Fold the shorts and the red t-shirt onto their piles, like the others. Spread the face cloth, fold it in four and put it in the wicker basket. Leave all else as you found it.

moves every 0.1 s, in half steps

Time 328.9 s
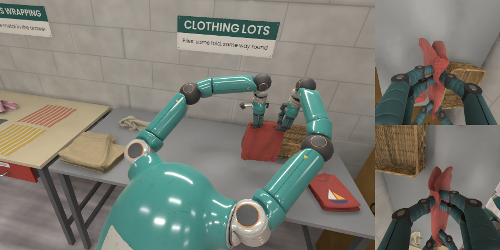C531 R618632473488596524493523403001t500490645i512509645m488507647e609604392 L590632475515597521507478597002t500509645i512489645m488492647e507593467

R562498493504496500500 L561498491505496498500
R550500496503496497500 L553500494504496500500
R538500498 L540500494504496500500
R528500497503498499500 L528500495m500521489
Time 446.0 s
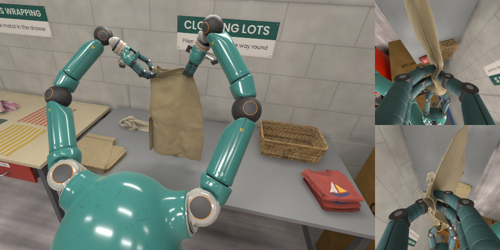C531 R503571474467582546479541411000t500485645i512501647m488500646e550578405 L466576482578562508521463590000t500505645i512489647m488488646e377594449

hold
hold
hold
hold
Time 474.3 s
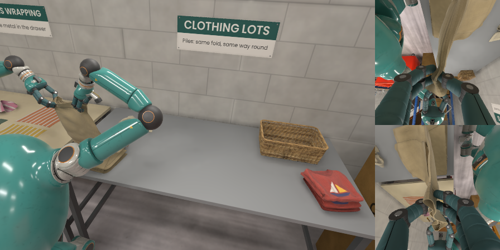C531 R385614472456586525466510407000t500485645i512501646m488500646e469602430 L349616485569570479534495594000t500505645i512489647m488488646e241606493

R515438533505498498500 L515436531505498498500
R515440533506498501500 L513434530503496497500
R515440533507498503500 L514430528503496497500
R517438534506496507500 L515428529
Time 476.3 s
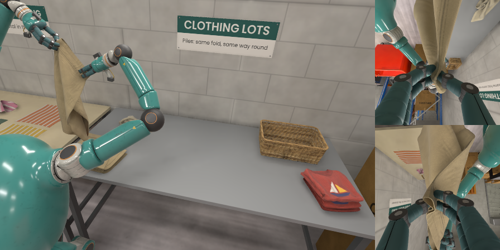C531 R387582490413544522477502403000t500485645i512501646m488500646e471608436 L362554496570570485523498597000t500505645i512489647m488488646e284575486

R498504499
hold
L497498501
R500500500
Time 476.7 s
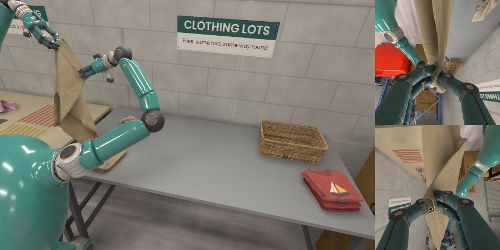C531 R386582490413544522477502403000t500485645i512501646m488500646e471609435 L362554496570570485523498597000t500505645i512489647m488488646e284575486

hold
hold
hold
hold
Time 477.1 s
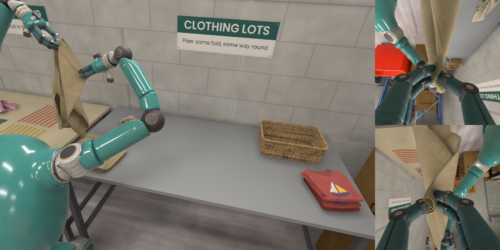C531 R386582490413544522477502403000t500485645i512501646m488500646e471609435 L362554496570570485523498597000t500505645i512489647m488488646e284575486

hold
hold
hold
hold
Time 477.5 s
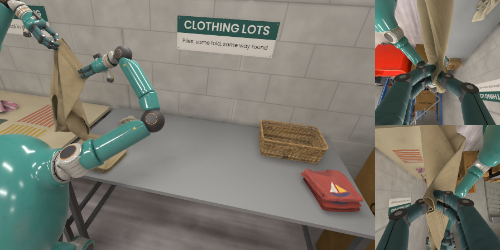C531 R386582490413544522477502403000t500485645i512501646m488500646e471609435 L362554496570570485523498597000t500505645i512489647m488488646e284575486

hold
hold
hold
hold
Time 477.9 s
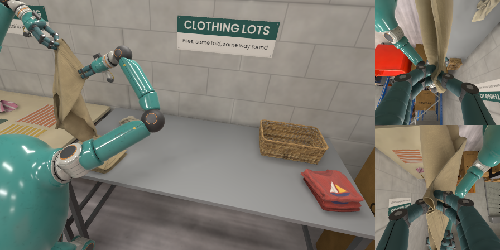C531 R386582490413544522477502403000t500485645i512501646m488500646e471609435 L362554496570570485523498597000t500505645i512489647m488488646e284575486

hold
hold
hold
hold
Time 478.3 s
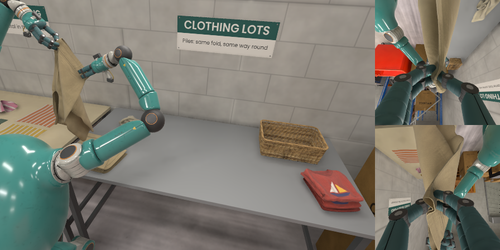C531 R386582490413544522477502403000t500485645i512501646m488500646e471609435 L362554496570570485523498597000t500505645i512489647m488488646e284575486

hold
hold
hold
hold
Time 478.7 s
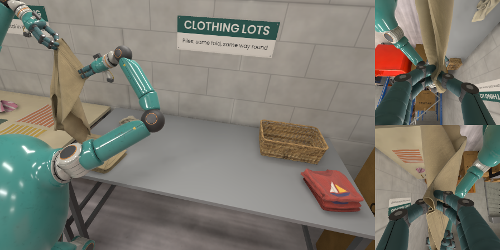C531 R386582490413544522477502403000t500485645i512501646m488500646e471609435 L362554496570570485523498597000t500505645i512489647m488488646e284575486

hold
hold
hold
hold
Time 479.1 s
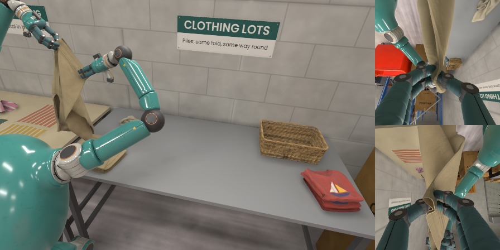C531 R386582490413544522477502403000t500485645i512501646m488500646e471609435 L362554496570570485523498597000t500505645i512489647m488488646e284575486

hold
hold
hold
hold
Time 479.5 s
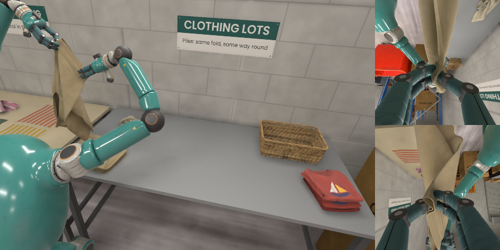C531 R386582490413544522477502403000t500485645i512501646m488500646e471609435 L362554496570570485523498597000t500505645i512489647m488488646e284575486

hold
hold
hold
hold
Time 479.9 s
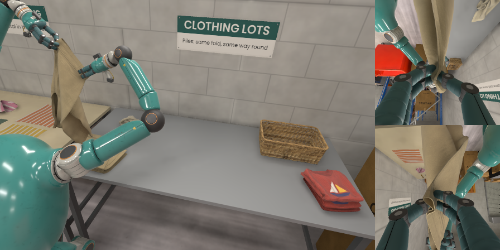C531 R386582490413544522477502403000t500485645i512501646m488500646e471609435 L362554496570570485523498597000t500505645i512489647m488488646e284575486

hold
hold
hold
hold
